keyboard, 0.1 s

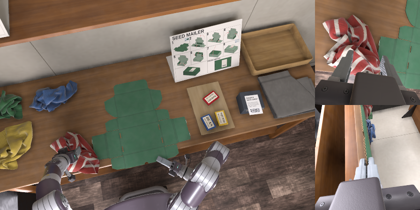R 6 1389 232, -89 0 45, -1 -100 0, 6. L -420 1231 243, -2 87 50, 97 -11 22, 60. Base. Camera 1390, 0 93 37, 100 0 0

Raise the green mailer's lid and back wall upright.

R> x6 L> a1 r1 s3
